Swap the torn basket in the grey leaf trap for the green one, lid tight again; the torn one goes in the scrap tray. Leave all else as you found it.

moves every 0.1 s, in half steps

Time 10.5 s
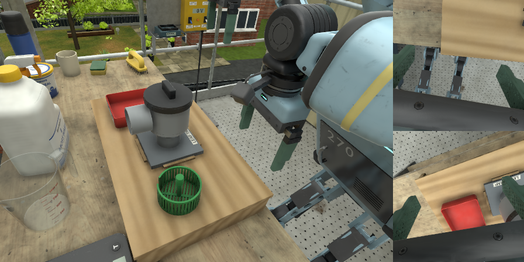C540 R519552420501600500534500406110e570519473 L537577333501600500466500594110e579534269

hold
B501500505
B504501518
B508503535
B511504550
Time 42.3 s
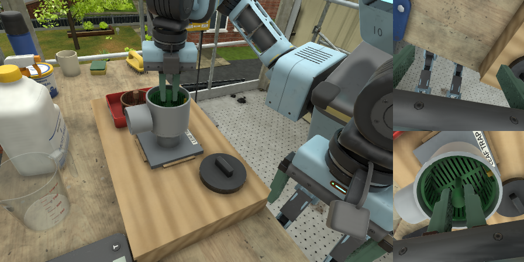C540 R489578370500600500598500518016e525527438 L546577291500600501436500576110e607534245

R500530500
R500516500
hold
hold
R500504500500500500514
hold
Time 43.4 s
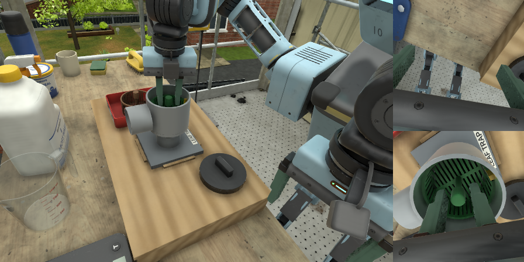C540 R489579370500600500598500518030e524528438 L546577291500600501436500576110e607534245

R507436495500498500500
R523434484500482500500
R546452468500456500500
R565474455502430500500
R574490448502412500500
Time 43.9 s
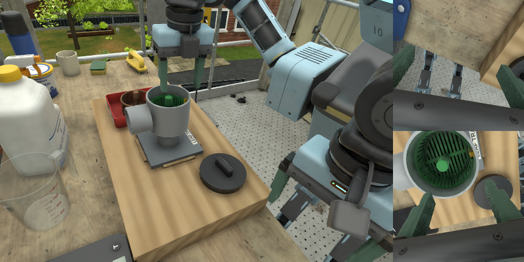C540 R498565364500600500589500546067e527522434 L546577291500600500436500576110e607534245

R579502447500402500500
R579514447500398498500
R572528450500398498500
R567542453500398500500
R558560460500398500500
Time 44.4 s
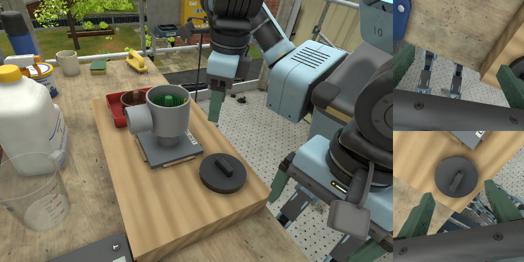C540 R518570350500600500516500599067e523520426 L546577291500600500436500576110e607534246

R545574467500398500500
R531584477500410498500
R519588487500428498500
R509578494498452500500
R504558499498478500500
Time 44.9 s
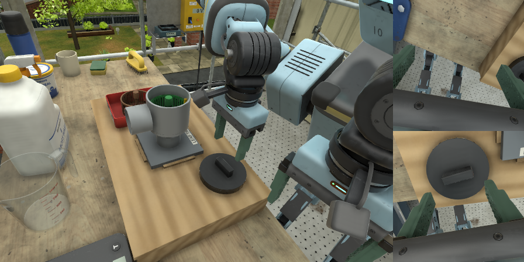C540 R525592344500600500445500584067e514526420 L546577291500600500436500576110e607534245

R502534500
R500514500
hold
hold
R500510500500500500500
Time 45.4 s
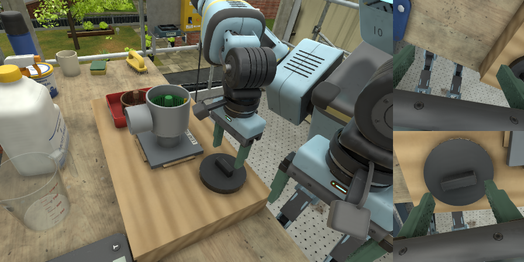C540 R526596344500600500443500582067e513528419 L546577291500600500436500576110e607534245

R500524500
R500538500
R498546500
R498540500
R500528500
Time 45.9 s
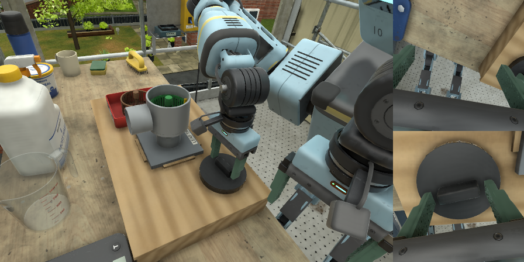C540 R525606344500600500443500582067e511530417 L546577291500600501436500576110e607534245

R500514500
hold
hold
R500500500500498500472
hold
R500500500500500500500
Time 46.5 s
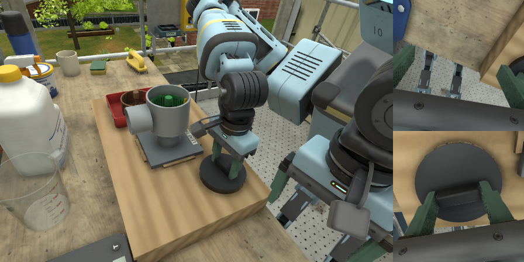C540 R525607344500600500443500582055e510531417 L546577291500600500436500576110e607534245

hold
R500496500
R500482500
R500462500
R500432500500496500500
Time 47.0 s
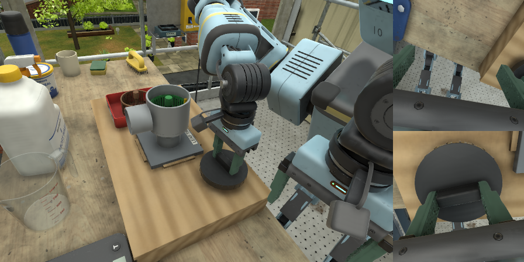C540 R525602344500600500443500582053e511530418 L546577291500600501436500576110e607534245

R498404502500492500500
R495386505500484500500
R488382510502476500500
R474386518502472500500
R460394527500470500500
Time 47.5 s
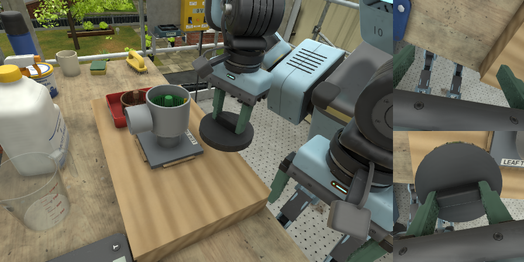C540 R521572347500600500428500569053e517524423 L546577291500600501436500576110e607534245

R442416538500470500500
R426440550502472500500
R412468557502472500500
R405488564500472502500
R405506564500476502500
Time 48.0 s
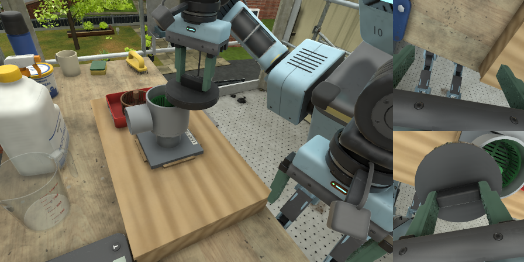C540 R502560360500600500413501550053e517531432 L546577291500600501436500576110e607534245

R412516559502482502500
R438524542502490500500
R466528520502496500500
R487520506
hold
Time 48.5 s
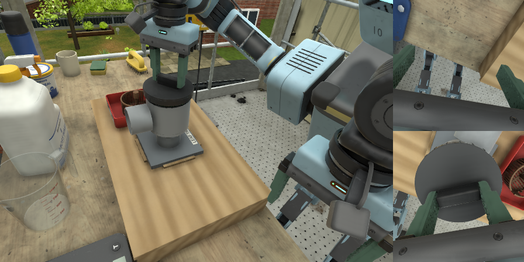C540 R489566370500600500409500542053e515539436 L546577291500600501436500576110e607534245

R500500500
hold
R500502500
R500508500
R500516500
R500520500
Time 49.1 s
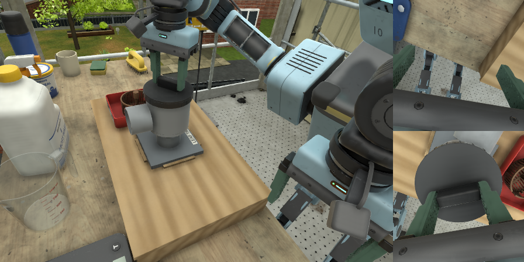C540 R489567370500600500409500542053e515540437 L546577291500600501436500576110e607534245

R500520500
R500512500
hold
hold
R500504500500532500500
R500504500500566500500
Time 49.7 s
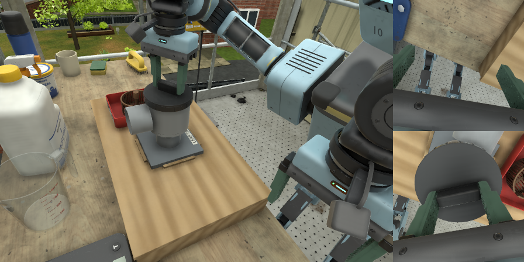C540 R489570370500600500413500549053e515541437 L546577291500600500436500576110e607534245

R500504500500590500500
R500504500498604500500e502498502
R500504500498612500500
R500504500498614500500
R500504500498614500500
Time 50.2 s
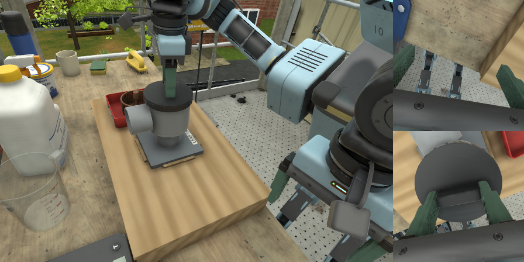C540 R489570370500600501489499599053e516538437 L546577291500600501436500576110e607534245

R500504500498612502500
R500504500498614502500
R500504500498614502500
R500504500498614502500e505496505
R500504500498614502500
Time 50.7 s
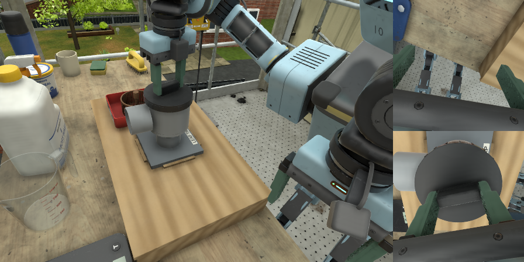C540 R489570370501600501580499560053e518535438 L546577291500600501436500576110e607534245

R500504500498614502500
R500504500498614502500
R500504500498614502500
R500504500498614502500
R500504500497614504500
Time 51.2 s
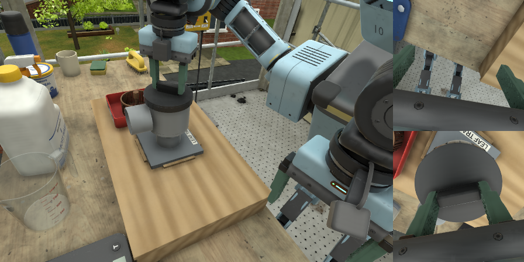C540 R489570370501600501592499461053e521530438 L546577291500600501436500576110e607534245

R500504500497614504500
R500504502500614502500
R500504502500614502500
R500504502500614502500
R500504502500610502500
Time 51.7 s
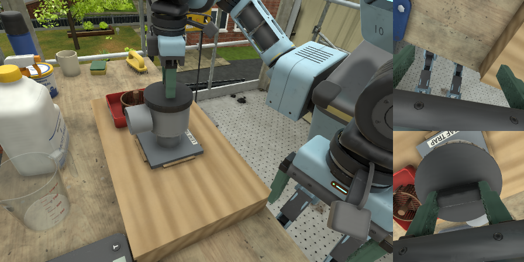C540 R489570370501600500512500401053e526524437 L546577291500600501436500576110e607534245

R500504502500598502500
R500504502500580502500
R500504502500548502500
R500504502500518502500
hold
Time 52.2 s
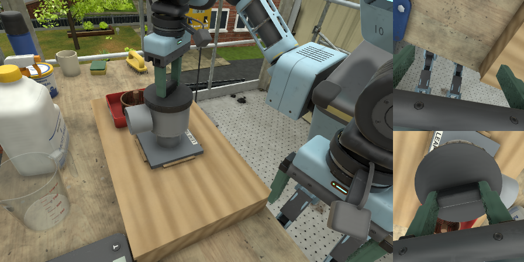C540 R489570370500600500456500410053e529519435 L546577291500600501436500576110e607534245

hold
R500504502500500502514
hold
hold
hold
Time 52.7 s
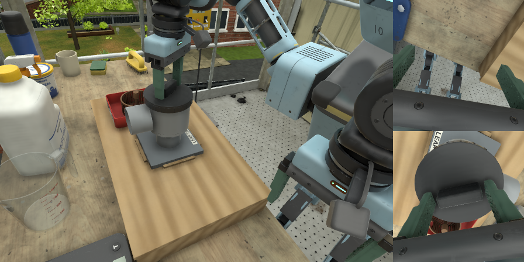C540 R489571370500600500456500410067e529519436 L546577291500600500436500576110e607534245

R500498498500490500500
R500498498500472500500
R500500500500444500500
R500502500500416500500
R500502500500400500500
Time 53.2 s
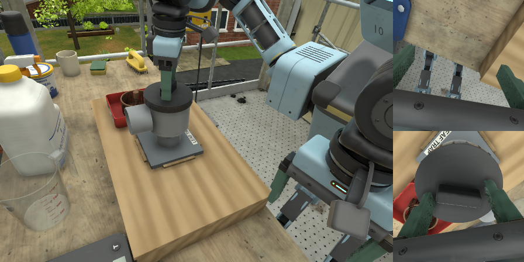C540 R489571370500600500494500400067e527523437 L546577291500600500436500576110e607534245

R500500500502394500500
R500500500502392500500
R500500500500392500500
R500500500500392500500
R500500500502394500500
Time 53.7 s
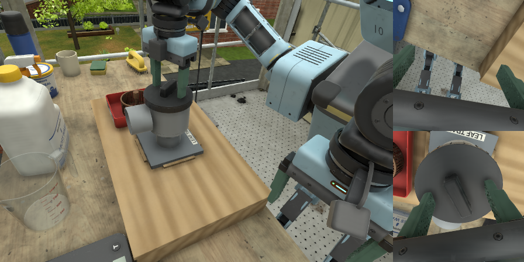C540 R489571370500600500586500449067e522530438 L546577291500600500436500576110e607534245

R500500500502394500500
R500500500502394500500
R498500500500392500500
R500500500500392500500
R500500500500392500500
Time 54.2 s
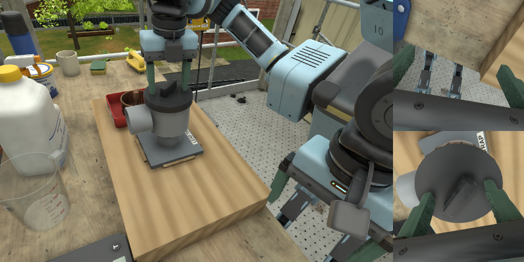C540 R489571370500600500594500535067e519535438 L546577291500600500436500576110e607534245

R500500500502394502500
R500500500502406502500
R500500500500428500500
R500502500500458500500
R500502500500482500500
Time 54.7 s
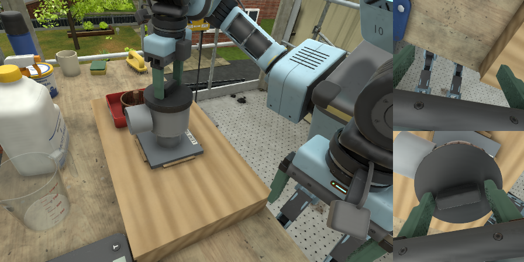C540 R489571370500600500545500590067e517537438 L546577291500600500436500576110e607534245

hold
hold
R500498500500502500472
hold
hold
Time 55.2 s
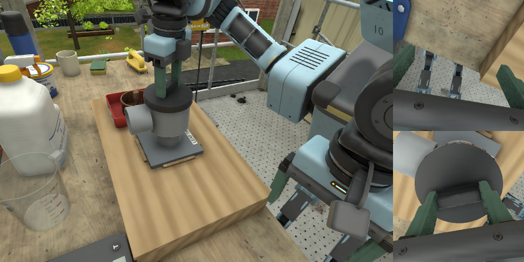C540 R489571370500600500544500590053e517537438 L546577291500600501436500576110e607534245

hold
R500500500500504500500e496506497
R500500500500522500500
R500500500500544500500
R500500500500576500500
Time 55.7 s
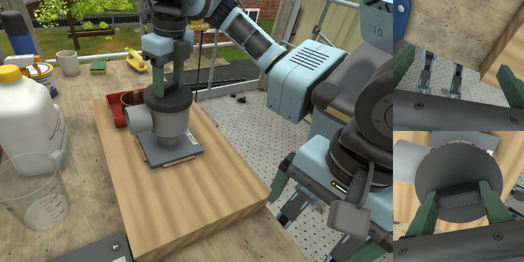C540 R489571370500600500564500577053e517537438 L546577291500600501436500576110e607534245

R500502500498600500500
R500502500498610500500
R500502500498612500500
R500502500498612500500
R500502500496612499500
